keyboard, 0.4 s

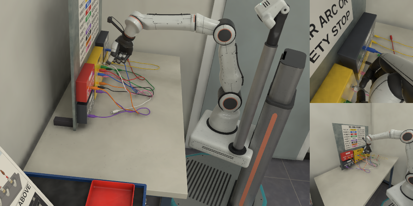R -167 778 1506, -44 82 -37, -1 41 91, 0, tips 23 52 155, 26 79 157, 9 64 89, -14 62 79, -31 60 72. Base. Camera 918, 6 55 84, 99 -11 0

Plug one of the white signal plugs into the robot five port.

> a2 r1 thumb 2 13 -8 index 3 -11 -8 little 0 0 1
